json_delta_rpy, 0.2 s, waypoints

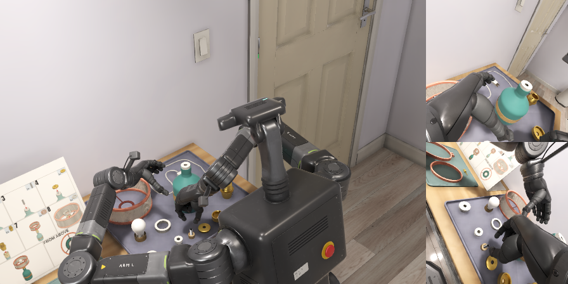R 372 68 837, -1 0 -100, 87 50 -1, 12, tips 15 28 124, 15 66 125, 6 44 74, -10 40 66, -21 39 59. L 528 46 887, -40 -67 -63, -87 50 1, 96, tips 15 21 118, 21 -115 119, 4 -116 120, -13 -116 116, -28 -113 96. Base. Camera -534 694 1910, 63 -51 -58, -65 -76 -3

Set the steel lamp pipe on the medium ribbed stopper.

{"right": {"position": {"x": 3.1, "y": -2.8, "z": -12.9}, "rotation": {"roll": 0.0, "pitch": -0.1, "yaw": -0.3}, "thumb": {"thumb_x": -0.2, "thumb_y": 0.2, "thumb_z": 0.1}, "index": {"index_x": -0.3, "index_y": 0.1, "index_z": 0.0}, "middle": {"middle_x": -0.3, "middle_y": 0.2, "middle_z": -1.1}, "ring": {"ring_x": -0.1, "ring_y": -0.1, "ring_z": -0.3}, "little": {"little_x": 0.5, "little_y": 0.1, "little_z": -0.7}}, "left": {"position": {"x": -8.8, "y": -34.4, "z": -17.8}, "rotation": {"roll": -3.7, "pitch": 1.3, "yaw": -0.2}, "thumb": {"thumb_x": -0.2, "thumb_y": 0.8, "thumb_z": 0.0}, "index": {"index_x": -0.1, "index_y": -0.2, "index_z": -0.1}, "middle": {"middle_x": 0.0, "middle_y": -0.4, "middle_z": -0.2}, "ring": {"ring_x": -0.1, "ring_y": -0.3, "ring_z": 0.1}, "little": {"little_x": 0.0, "little_y": 0.0, "little_z": 0.1}}, "base": {"forward": -0.2, "left": 0.3, "turn_left": 0.0}}
